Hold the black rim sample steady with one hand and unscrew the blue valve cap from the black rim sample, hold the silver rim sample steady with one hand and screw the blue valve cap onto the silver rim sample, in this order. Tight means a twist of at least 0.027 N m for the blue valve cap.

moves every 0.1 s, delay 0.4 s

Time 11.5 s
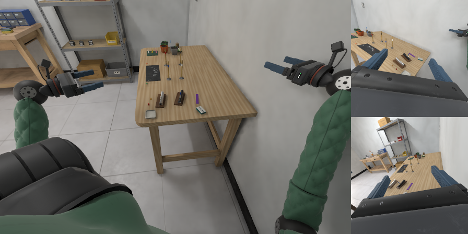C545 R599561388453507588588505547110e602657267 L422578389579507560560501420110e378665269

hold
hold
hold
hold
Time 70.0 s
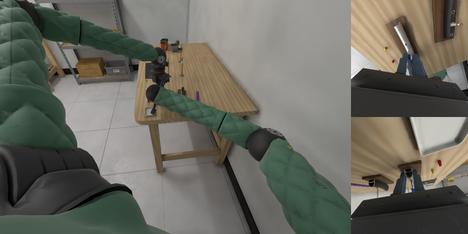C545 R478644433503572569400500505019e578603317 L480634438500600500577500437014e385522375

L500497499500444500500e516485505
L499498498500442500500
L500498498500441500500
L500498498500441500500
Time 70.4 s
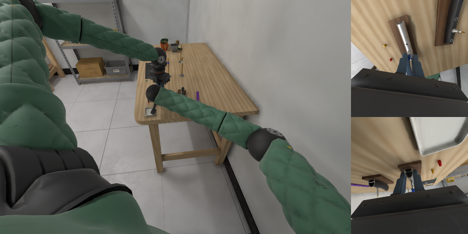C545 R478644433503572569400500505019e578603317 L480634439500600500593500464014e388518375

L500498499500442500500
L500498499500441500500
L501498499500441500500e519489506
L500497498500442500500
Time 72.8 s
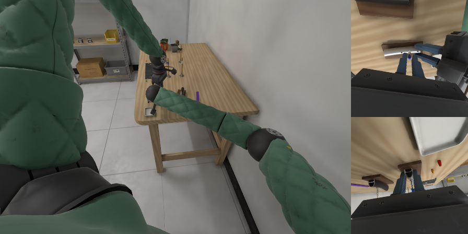C545 R478644433503572569400500505019e577603317 L480634438500600500483500401014e435477373

L501498499500501500495
hold
L500498499500500500495
L500498498501500500497
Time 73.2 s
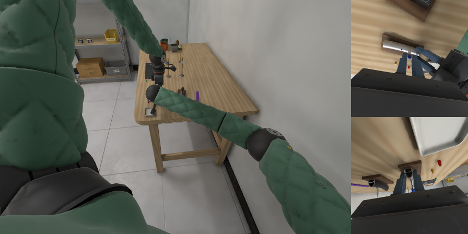C545 R478644433503572569400500505019e577603317 L480634438500600500504500400014e436477373

hold
hold
hold
hold
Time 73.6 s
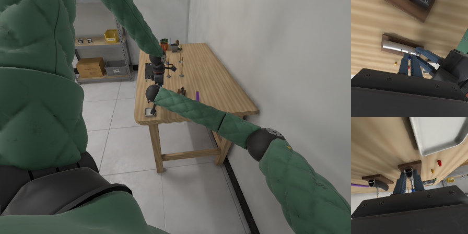C545 R478644433503572569400500505019e577603317 L480634438500600500503500400008e435477373

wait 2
L500498499500523500500
L500498499500546500500e467526510
L500498499500558500500
L500498499500560500500e462532510
L501498499500558500500
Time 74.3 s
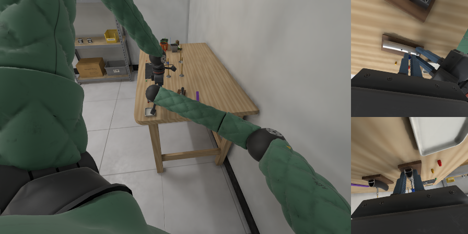C545 R478644433503572569400500505019e576603317 L479634438500600500493500400007e433478373

L501498499500559500500e467534508
L501498499500558500500
L501498499500559500500e474532507
L501498499500559499500
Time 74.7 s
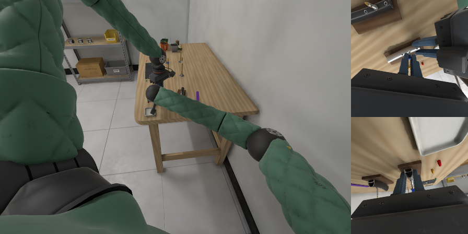C545 R478644433503572569400500505019e577603317 L480634438500600500428500430007e421484374

L501498499500558499500e481529506
L501498499500558500500
L501498499500559500500
L501498499500559500500
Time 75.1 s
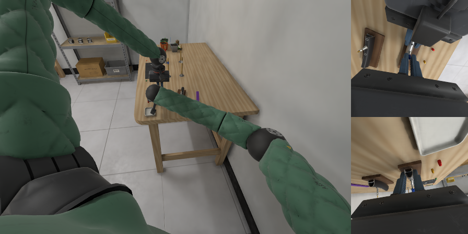C545 R478644433503572569400500505019e577603317 L480634438499600500400499507007e408494375

L501498498500558499500
L501498498500559499500e493521505
L501498498500559499500
L501498498500559500500
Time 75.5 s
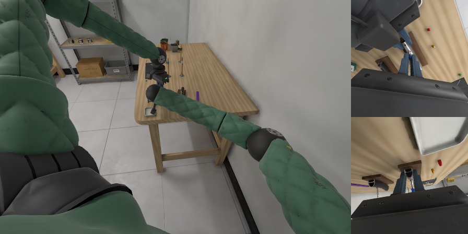C545 R478644433503572569400500505019e577603317 L480634438499600500446500584007e397505375

L501498498500559500500
L501498498500559500500
L501498498500558500500
L501498498500559500500
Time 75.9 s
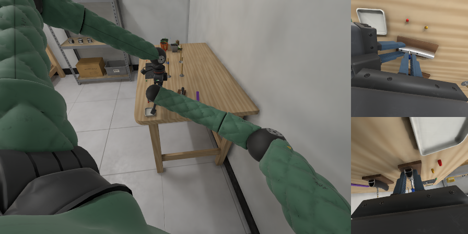C545 R478644433503572569400500505019e578603317 L480634438500600500516500599007e393510375

L501498498500559499500
L501498498500558499500
L501498498500558500500
L501498498500558500500
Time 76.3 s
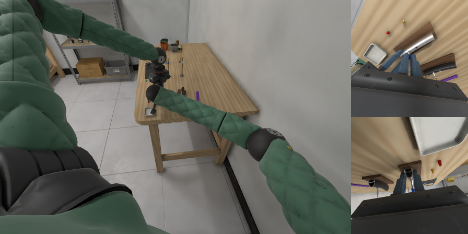C545 R478644433503572569400500505019e577603317 L480634439499600500584501554007e389515375

L501498498500554500500
L500498498500536500500
L500498498500514500507
hold
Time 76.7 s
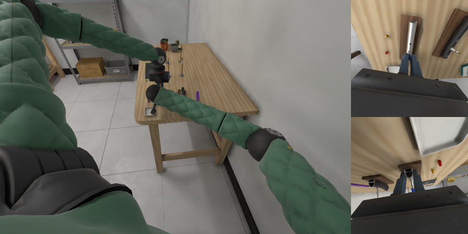C545 R478644433503572569400500505019e578603317 L480634439500600500594500465007e387520375

hold
hold
L500498498500496500500
L500498498500477500500
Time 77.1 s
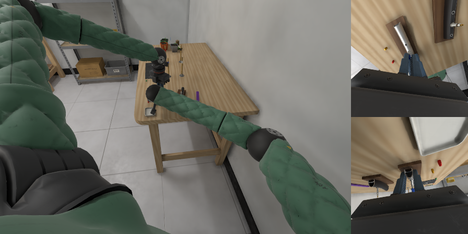C545 R478644433503572569400500505019e577603317 L480634439500600500577500437012e386521375

L500498499500455500500
L500498499500444500500
L500498499500441500500
L500498498500441500500
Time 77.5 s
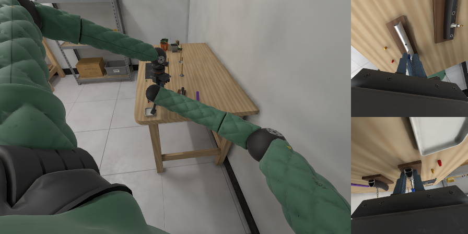C545 R478644433503572569400500505019e577603317 L480634438500600500585500447014e386520375

L500498498500442500500
L500498498500442500500
L500498499500441500500
L500498499500442500500
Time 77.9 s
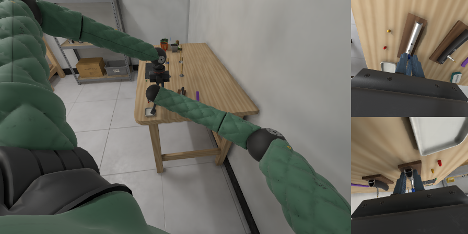C545 R478644433503572569400500505019e577603317 L480634439500600500599500515014e388518375

L500498499500442500500
L501497499500442500500
L500498498500442500500
L500498498500442500500
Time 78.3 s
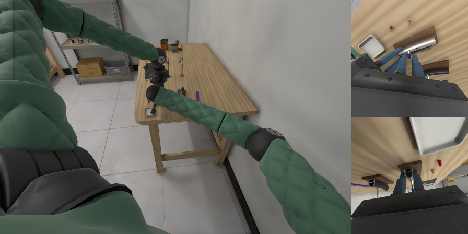C545 R478644433503572569400500505019e577603317 L480634439500600500546500589014e391512375

L500498498500442500500
L500498499500441500500
L500498499500441500500
L500498499500442500500e524486505
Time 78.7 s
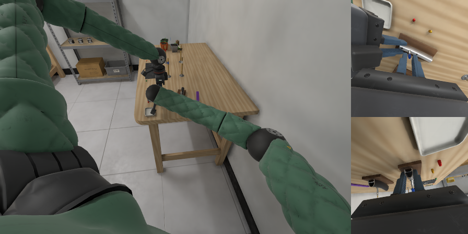C545 R478644433503572569400500505019e577603317 L480634438500600500466500594014e395507375

L500498498500442500500
L501497498500441500500
L500498498500441500500e529487505
L500498499500442500500
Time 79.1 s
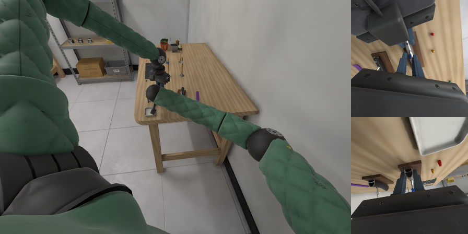C545 R478644433503572569400500505019e577603317 L480634439500600500412500547014e399502375

L500498499500442500500e534486505
L500497498500441500500
L501497498500441500500e539486504
L501498498500442500500
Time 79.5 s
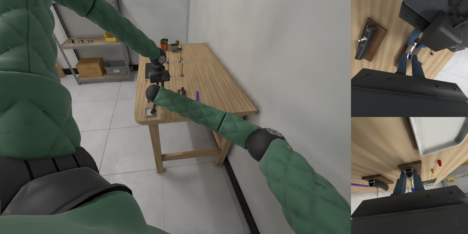C545 R478644433503572569400500505019e577603317 L480634439500600500410500457014e412490375

L501498499500446500500
L500498499500466500500
L500498499501486500500
hold
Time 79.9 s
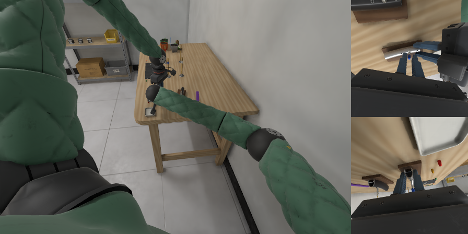C545 R478644433503572569400500505019e577603317 L480634438500600500463500407014e423483374

R500500498 L500498498500500500495
hold
L500498499500501500495
L500498499500501500497
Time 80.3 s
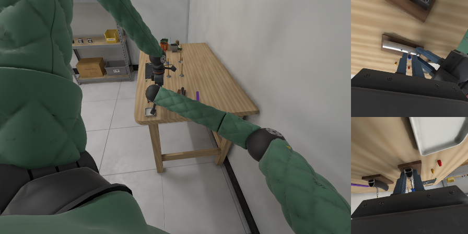C545 R478644433503572569400500505019e577603317 L480634439500600500504500400014e432478373

hold
hold
hold
hold
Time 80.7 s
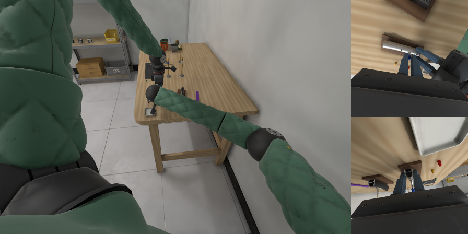C545 R478644433503572569400500505019e577603317 L480634438500600500503500400007e432479373

L501498498501523500500e490515507
L500498498501546500500
L500498499500558500500e463530509
L500498499500558500500
L501498499500559500500
L501498499500559500500e469533508
